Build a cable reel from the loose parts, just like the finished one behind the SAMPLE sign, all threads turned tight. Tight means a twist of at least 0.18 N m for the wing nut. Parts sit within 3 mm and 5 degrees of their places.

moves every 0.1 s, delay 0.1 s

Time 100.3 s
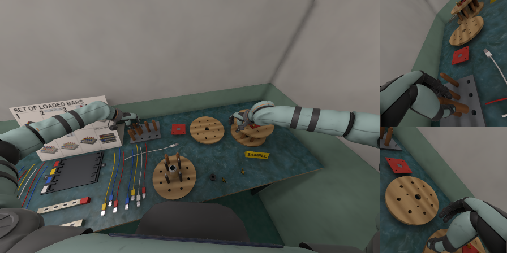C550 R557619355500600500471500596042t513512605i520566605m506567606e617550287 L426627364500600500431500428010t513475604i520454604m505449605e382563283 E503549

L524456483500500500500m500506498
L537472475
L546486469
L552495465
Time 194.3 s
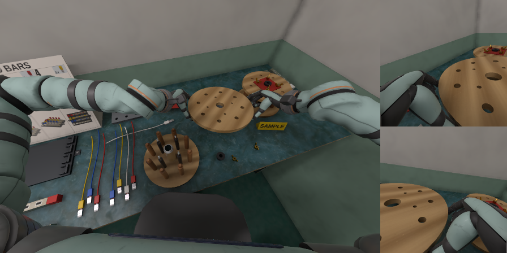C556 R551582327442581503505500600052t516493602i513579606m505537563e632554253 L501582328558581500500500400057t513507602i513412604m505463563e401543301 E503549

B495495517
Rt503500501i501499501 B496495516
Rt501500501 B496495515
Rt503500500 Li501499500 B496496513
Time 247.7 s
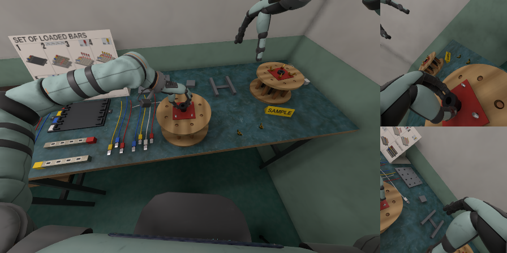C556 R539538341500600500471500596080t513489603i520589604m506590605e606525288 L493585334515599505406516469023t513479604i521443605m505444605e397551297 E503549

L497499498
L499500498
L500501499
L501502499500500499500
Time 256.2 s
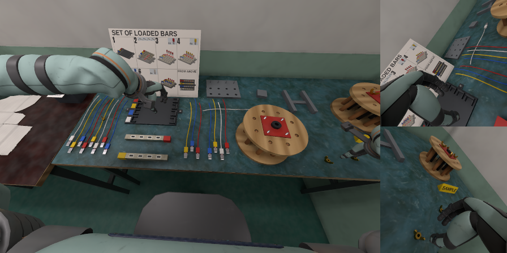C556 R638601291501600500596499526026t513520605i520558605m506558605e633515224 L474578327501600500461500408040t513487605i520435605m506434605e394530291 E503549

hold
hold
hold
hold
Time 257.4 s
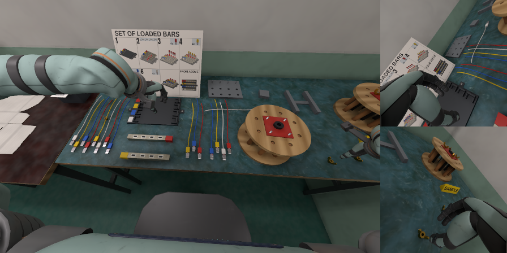C556 R637602292500600500596500526026t513520605i520558605m506558605e630515225 L473578328500600500461500408040t513487605i520435605m506434605e390530291 E503549

Re503500504 L499500499e501498499
Re504499505 Le501497499
Re504499505 Le501496499
Re505499506 Le501495498
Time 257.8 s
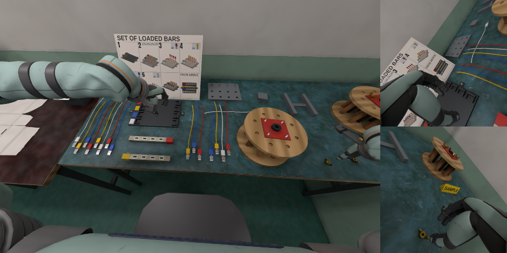C555 R637605293500600500596500526026t513520605i520558605m506558605e631518228 L473582329500600500461500408040t513487605i520435605m506434605e391533292 E503549

R499500499e505498507 Le501495498
Re505497507 L499500499e502494498
Re504497507 Le502494498
Re504497506 Le502494498
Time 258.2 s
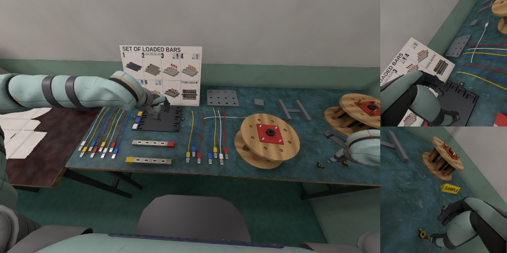C554 R637614297500600500596500526026t513520605i520558605m506558605e633525234 L474590333500600500461500408040t513487605i520435605m506434605e391538295 E503549

Re503497506 Le502494497
Re503497506 Le502494497
Re502496507 Le502493497
Re502496506 L499499499e502493497
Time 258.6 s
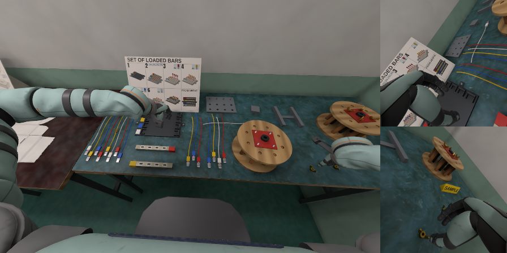C552 R637623301500600500596500526026t513520605i520558605m506558605e635532240 L474599337500600500461500408040t513487605i520435605m506434605e392545297 E503549

Re501496506 Le503493497
R499498499e501495506 Le503492497
Re500495506 Le503492497
Re500496506 L499499499e503493497
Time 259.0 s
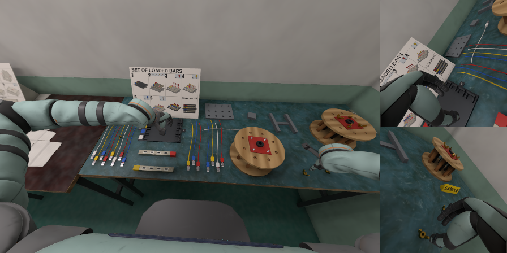C551 R637633304500600500596500526026t513520605i520558605m506558605e635540245 L474610340500600500461500408040t513487605i520435605m506434605e393551299 E503549

Re499497505 Le502494498
R499498499e499497504 Le502495498
Re499498504 L499498499
Re499497502 Le501496499
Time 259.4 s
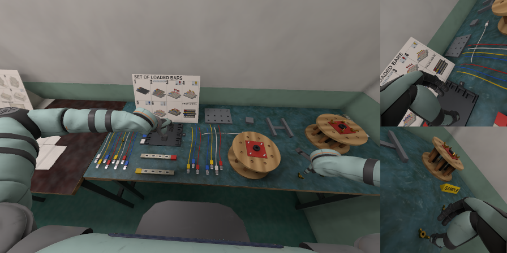C550 R637641306500600500596500526026t513520605i520558605m506558605e635546249 L474617342500600500461500408040t513487605i520435605m506434605e394556300 E503549

R499497499
hold
hold
hold
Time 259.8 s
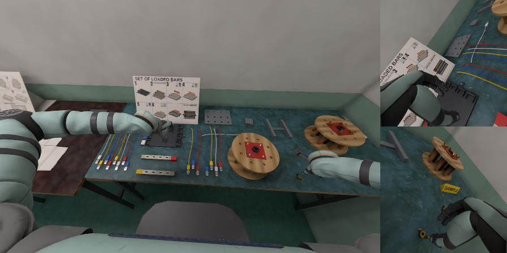C550 R637643306500600500596500526026t513520605i520558605m506558605e635547250 L474619342500600500461500408040t513487605i520435605m506434605e395557300 E503549

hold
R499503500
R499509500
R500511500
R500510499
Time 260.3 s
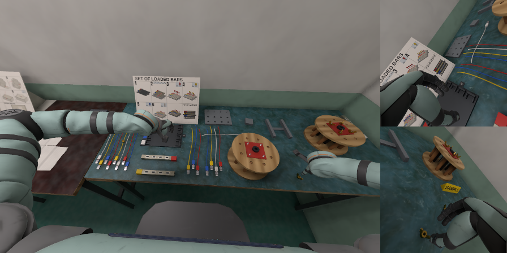C550 R637645306500600500596500527026t513520605i520558605m506558605e635549251 L474619342500600500461500408040t513487605i520435605m506434605e395557300 E503549

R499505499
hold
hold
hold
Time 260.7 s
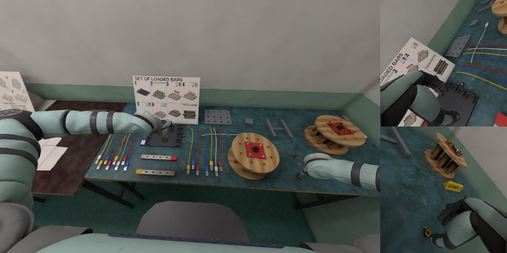C550 R637648306500600500596500526026t513520605i520558605m506558605e634551251 L474619342500600500461500408040t513487605i520435605m506434605e395557300 E503549

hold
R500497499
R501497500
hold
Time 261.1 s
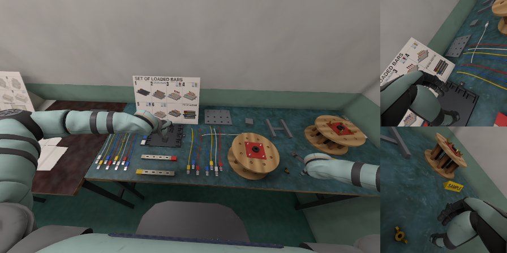C550 R638648306500600500596500526026t513520605i520558605m506558605e635551251 L474619342500600500461500408040t513487605i520435605m506434605e395557300 E503549

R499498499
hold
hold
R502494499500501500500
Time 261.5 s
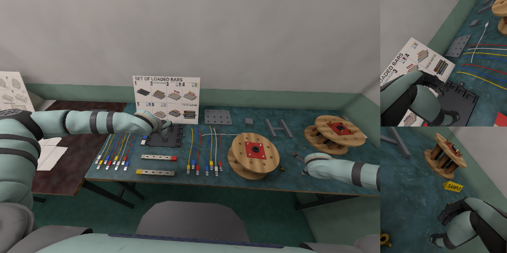C550 R638648306500600500596500526026t513520605i520558605m506558605e635551251 L474618342500600500461500408040t513487605i520435605m506434605e395557300 E503549

R508492500500505500500
R519493501500512500500
R532495501500519500500
R542497502500524500500
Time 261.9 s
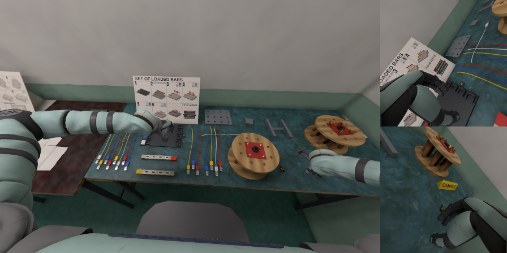C550 R644646307500600500599500514026t513520605i520558605m506558605e635550252 L474618342500600500461500408040t513487605i520435605m506434605e395557300 E503549

R547497502500527499500
R542497502500524499500
R532500501500519499500
R518503500500511499500
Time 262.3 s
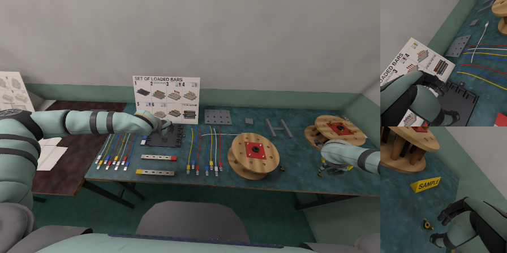C550 R663646308500600500597500477026t513520605i520558605m506558605e633553255 L474618342500600500461500408040t513487605i520435605m506434605e395557300 E503549

R506504500500504499500
R501502499500501499500
hold
hold
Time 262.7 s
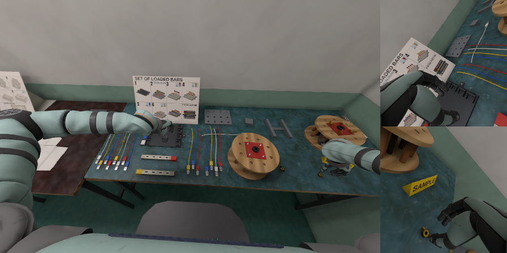C550 R666648308500600500595500470026t513520605i520558605m506558605e632557258 L474618342500600500461500408040t513487605i520435605m506434605e395556300 E503549

R498504500
R498511501501499500500
R498516501
R498518501
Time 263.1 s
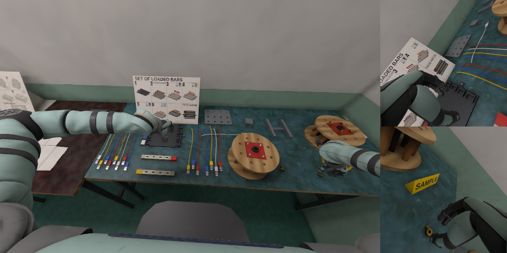C550 R666650309500600500596500471026t513520605i520558605m506558605e632559259 L474618342500600500461500408040t513487605i520435605m506434605e395557300 E503549

R499515500500499500500
R499511499
R498505499
R499500499
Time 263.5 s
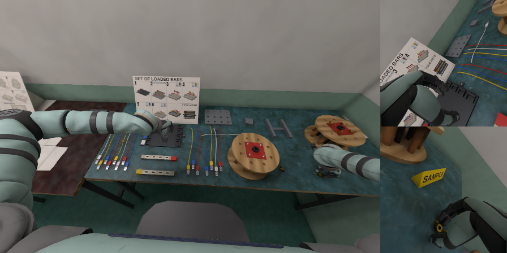C550 R666658309500600500596500472026t513520605i520558605m506558605e629565261 L474618342500600500461500408040t513487605i520435605m506434605e395556300 E503549

hold
hold
Rt500507500i500495500m500495500
hold
Ri500495500m500495500
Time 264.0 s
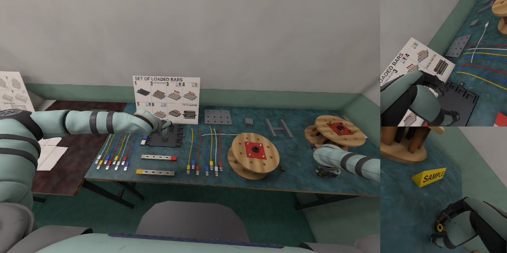C550 R666658309500600500596500472023t513521605i520557605m506556605e630565261 L474618342500600500461500408040t513487605i520435605m506434605e395557300 E503549

Rt500507499i500495500m500495500
Rt500507499i500495500m500495500
Ri500495500m500495500
Rt500505500i500494500m500494500
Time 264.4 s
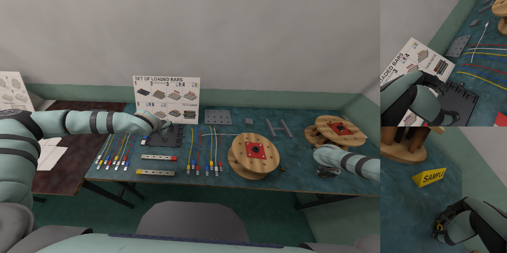C550 R666658309500600500596500472010t513528605i520550606m506551606e630565261 L474618342500600500461500408040t513487605i520435605m506434605e395556300 E503549

R499499499t500500499i500494500m500499500
Rt500504499i500498499m500498499
Rt501509497i499498498m499496498
Rt501512496i499498498m499495497
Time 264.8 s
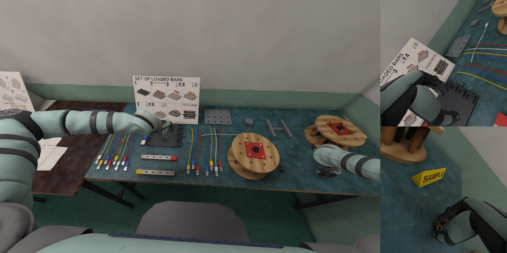C550 R666658309500600500596500472008t513528605i520547606m506549606e629565261 L474618342500600500461500408040t513487605i520435605m506434605e395556300 E503549

hold
R499494499t501510497i499496499m500494498e500495502
R499486499m500494498
R499471499
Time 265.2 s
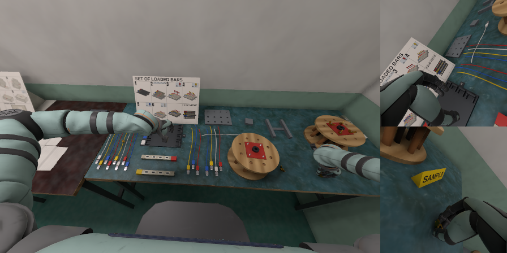C550 R666658309500600500596500472006t513530604i520548605m505550606e629565261 L474619342500600500461500408040t513487605i520435605m506434605e395557300 E503549

R497454500500499500500t500506499i500497499m500495498
R491448503500493500500
R482454506500484500500t500508498m500494498
R473466509500476500500t500509497i499497499m500494497
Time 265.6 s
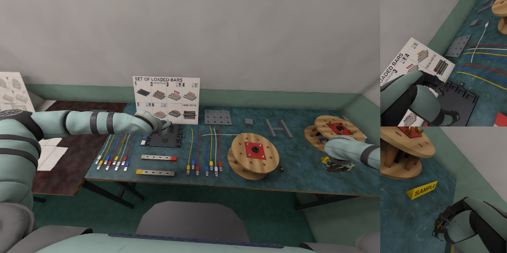C550 R663640310500600501598500480006t513529605i520547605m505550606e633552256 L474619342500600500461500408040t513487605i520435605m506434605e395557300 E503549

R467478513500470500500t500510497
R464487514499467500500
R463490514499466500500
R462490514500466501500
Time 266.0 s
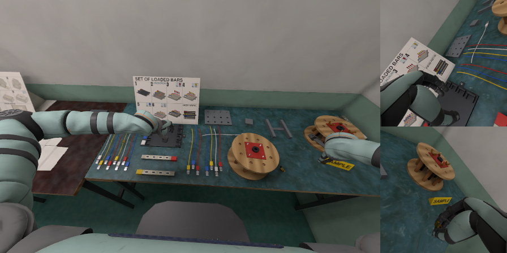C550 R649632316501600500597499525006t513530605i520547605m506550606e635544251 L474619342500600500461500408040t513487605i520435605m506434605e395557300 E503549

R462490512500466501500
R461490510500466501500
R460490509500466500500
R458491508501466500500
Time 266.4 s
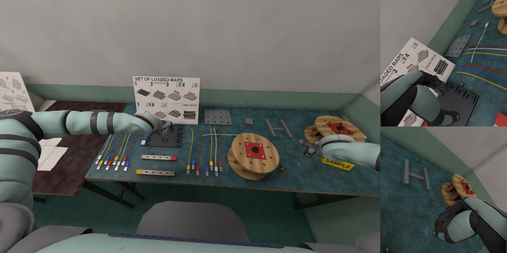C550 R633628321500600500572500569006t513530605i520547605m506550606e635541248 L474619342500600500461500408040t513487605i520435605m506434605e395557300 E503549

R457491506500466501500
R456490504500466501500e499493501
R455490502500465501500
R453490501500466501500
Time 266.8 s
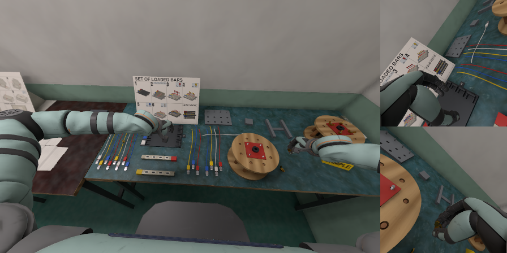C550 R614624324500600500528500596006t513530605i520547605m506550606e635538247 L474619342500600500461500408040t513487605i520435605m506434605e395557300 E503549

R452490499500466501500
R452491498500466500500
R451491498500466500500
R451491497500466501500
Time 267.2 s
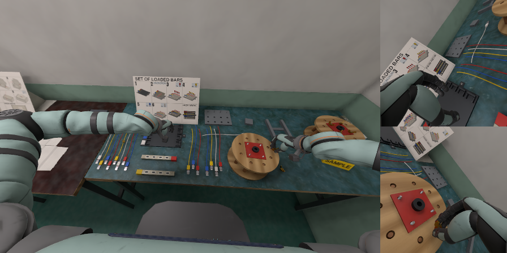C550 R593621324501600500477500597006t513530605i520547605m506550606e635537249 L474619342500600500461500408040t513487605i520435605m506434605e395557300 E503549

R452492497500467501500
R459498497500472501500
R469508498500479501500e493506524
R481515498500487501500t499508497i500498499e494509520
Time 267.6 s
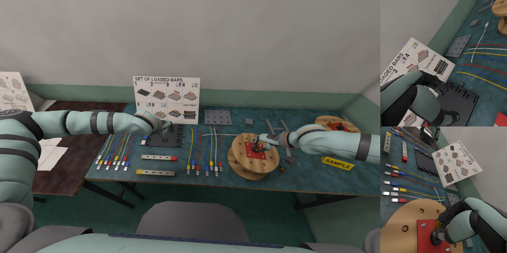C550 R576619323501600500440500580006t513530605i520547605m506550606e633539257 L474619342500600500461500408040t513487605i520435605m506434605e395557300 E503549

R493517499500495500500t499506498m499495498
R499514498500499500500
Rt499507498
Ri499499500
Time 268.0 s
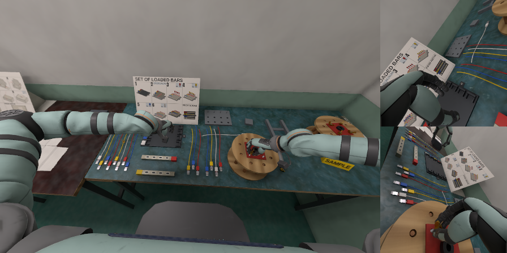C550 R572627322500600500431500572006t513529605i520547605m505550606e631543263 L474619342500600500461500408040t513487605i520435605m506434605e395557300 E503549

R499498499
hold
R498499500
R498500500501500499500
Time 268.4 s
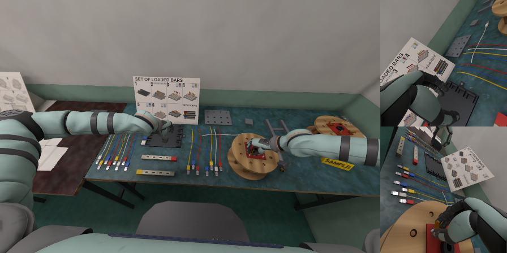C550 R572627323500600500431500573006t512529605i520548605m505550606e631543263 L474619342500600500461500408040t513487605i520435605m506434605e395557300 E503549

R498501499502500498500
hold
R499500499
R499502499
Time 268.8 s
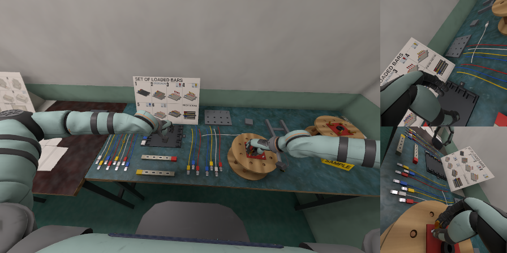C550 R571628323502600502431500573006t512529605i520548605m505550606e631544263 L474619342500600500461500408040t513487605i520435605m506434605e395557300 E503549

R499503499
R500503499
R500503499
R500503499t500508497i500498499
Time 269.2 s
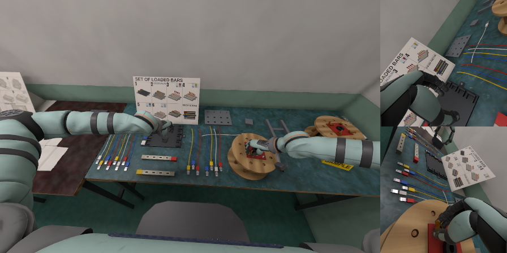C550 R571629323502600502431500573006t512530604i520548605m505550606e631545263 L474619342500600500461500408040t513487605i520435605m506434605e395557300 E503549

R500503499t500509497i500497499m500494497
Rm500493497
hold
Rt500509497
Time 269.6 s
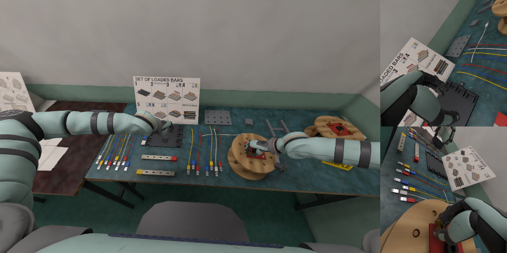C550 R571630323502600502431500573005t513530604i520547605m505550605e631546264 L474619342500600500461500408040t513487605i520435605m506434605e395557300 E503549

hold
R500499499
R500496499
R500494500
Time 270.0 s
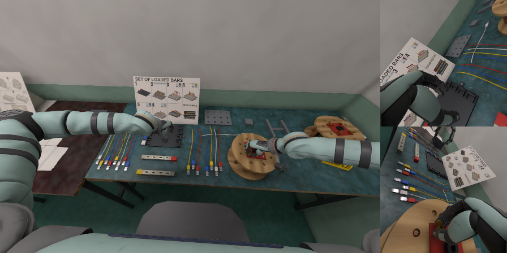C550 R571630323502600502431500573006t513530604i520547605m506550605e631546264 L474619342500600500461500408040t513487605i520435605m506434605e395557300 E503549

R499491499t500506499i500499500m499494498
R499492498
Rt500506498
Rt500507498
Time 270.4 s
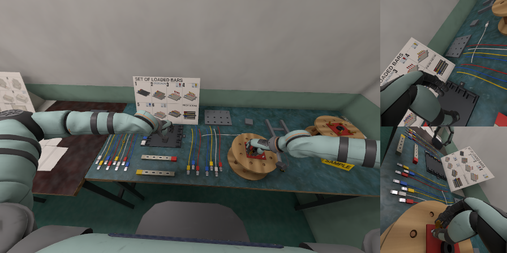C550 R571627323502600502431500573006t513529605i520547605m505549606e631544263 L474619342500600500461500408040t513487605i520435605m506434605e395557300 E503549

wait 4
R499499499
hold
hold
R500499498498500502500
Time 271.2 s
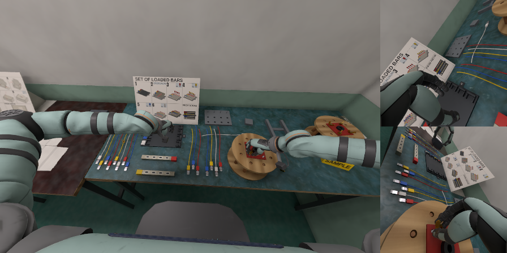C550 R571628323502600502431500573006t513530605i520547605m505549606e631544263 L474619342500600500461500408040t513487605i520435605m506434605e395557300 E503549

R501500499497500503500
R501500499498500502500
R500500499
R499500499
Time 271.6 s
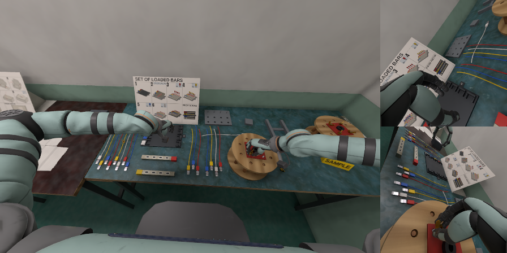C550 R571628323499600499431500573006t513530605i520547605m505549606e631543263 L474619342500600500461500408040t513487605i520435605m506434605e395557300 E503549

R499501499
R499503499
R499504499
R500503499
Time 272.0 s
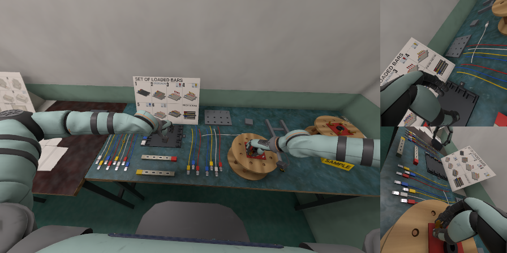C550 R571629323499600498431500573006t513530605i520547605m505549606e631544264 L474619342500600500461500408040t513487605i520435605m506434605e395557300 E503549

R500501499
hold
R500499499t498507498i499499499
hold
hold
